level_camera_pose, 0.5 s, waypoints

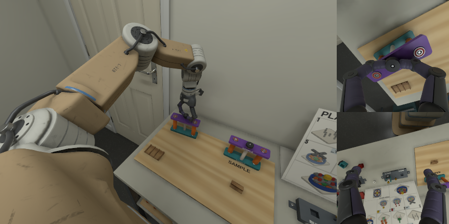R 388 241 -49, 0 100 0, -67 0 75, 126, tips 0 -74 146, 0 74 147. L 87 442 506, 0 100 0, 55 0 -83, 19, tips 0 18 128, 0 -18 128. Base. Head 48 39. Camera 549, 0 63 78, 100 0 0
R597560238500600500433500575126t500500500i500500500 L522611377500600500555500417019t500500500i500500500 B500500500 E500500

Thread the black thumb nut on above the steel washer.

L522611377500600500537500407005t500481488i500532479
